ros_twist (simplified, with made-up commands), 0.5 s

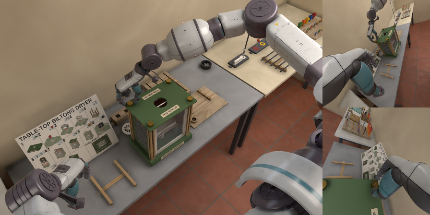R 761 122 302, -1 -1 -100, 50 87 -1, 19, tips 21 31 153, 22 86 155, 9 55 93. L 458 520 439, 0 0 -100, -70 71 0, 77, tips 21 -9 154, 30 -106 155, 6 -107 154. Base. Camera 11 572 1241, 50 -43 -75, -65 -76 0

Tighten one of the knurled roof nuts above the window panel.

right_twist: {linear: {x: 0.000, y: 0.001, z: 0.074}, angular: {x: 0.00, y: 0.00, z: 0.00}}
right_gripper: {position: 0.019}
right_thumb: {thumb_x: 0.000, thumb_y: 0.000, thumb_z: 0.000}
right_index: {index_x: 0.000, index_y: 0.000, index_z: 0.000}
right_middle: {middle_x: 0.000, middle_y: 0.000, middle_z: 0.000}
left_twist: {linear: {x: 0.000, y: 0.000, z: 0.000}, angular: {x: 0.00, y: 0.00, z: 0.00}}
left_gripper: {position: 0.077}
left_thumb: {thumb_x: 0.000, thumb_y: 0.000, thumb_z: 0.000}
left_index: {index_x: 0.000, index_y: 0.000, index_z: 0.000}
left_middle: {middle_x: 0.000, middle_y: 0.000, middle_z: 0.000}
cmd_vel: {linear: {x: 0.000, y: 0.000}, angular: {z: 0.000}}
